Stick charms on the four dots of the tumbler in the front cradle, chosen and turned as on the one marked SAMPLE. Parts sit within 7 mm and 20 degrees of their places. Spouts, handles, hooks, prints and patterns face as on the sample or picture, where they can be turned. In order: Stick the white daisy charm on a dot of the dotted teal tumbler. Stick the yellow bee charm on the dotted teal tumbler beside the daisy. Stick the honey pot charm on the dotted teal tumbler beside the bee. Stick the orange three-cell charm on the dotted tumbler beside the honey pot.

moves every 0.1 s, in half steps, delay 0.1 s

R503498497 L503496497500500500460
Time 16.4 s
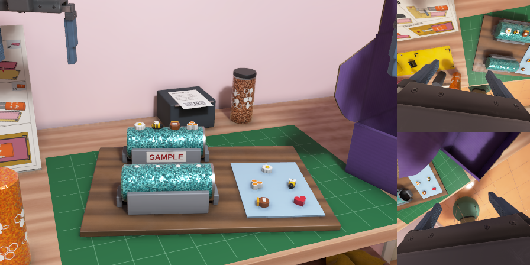C525 R601552425500600500600500499110e709514360 L440555433500600500600500499110e393518316

L513498500500502500460
L528504503500508500460
L554512507500516500460
L578518511500524500460e529488547
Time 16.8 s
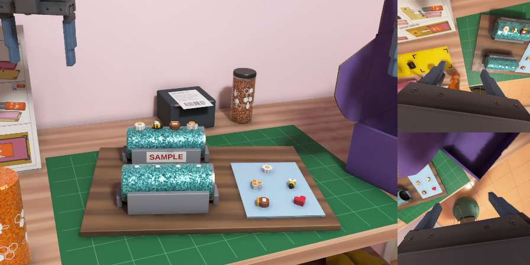C525 R601552425500600500600500499110e709514360 L445556433500600500600500495072e394518318

L596524515500534500473e536486556
L603524515502540501500e541488562
R501496498 L603526515502544501500e542494564
L600528516500544500500e544496565
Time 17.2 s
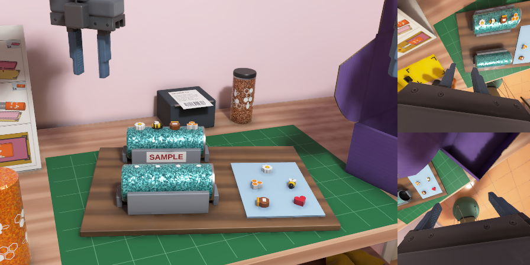C525 R601553425500600500600500499110e709514360 L465562437500600500595500469037e399515326

L600528516500544500500e548496566
L604530515501544498500e551500569
R503498497 L601528514501542498500e552504567
L603532515500544500500e557506571
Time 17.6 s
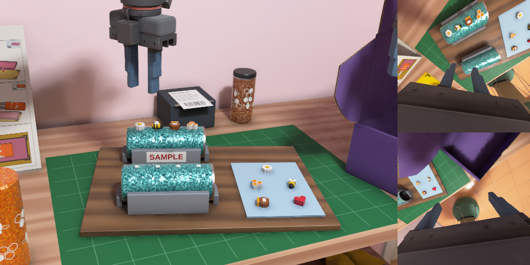C525 R601552425500600500600500499110e709513360 L487569441500600500580500440037e408514338

L600532516500546500500e559508570
L600534516500544500500e562510569
L598536515500544500500e564514567
L596538515501544498500e566518568
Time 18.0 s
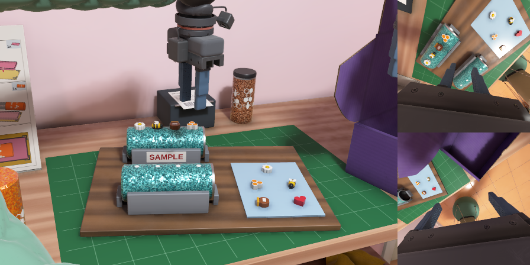C525 R601552425500600500600500499110e709513360 L508577445499600499555500417037e420514352

L596540515501544498500e567522566
L594544514503542499500e570526567
L590550513502538501500e570530563
L586556514500534500500e570534561
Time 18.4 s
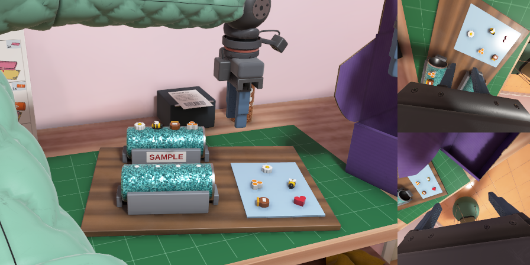C525 R601552425500600500600500499110e709513360 L529587449500600500525500403037e432517364

L576560512501526498500e564538555
L558558509501514498500e551540544
L535550503500506500500e536534531
L517538499
